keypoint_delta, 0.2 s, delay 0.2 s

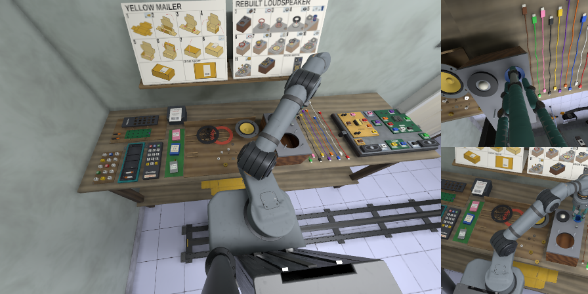R 407 636 616, 0 100 -1, 81 0 58, 36. Base. Camera 1612, 0 85 53, 100 0 0

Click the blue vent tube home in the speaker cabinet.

R500503500505500503495500497 B500500500
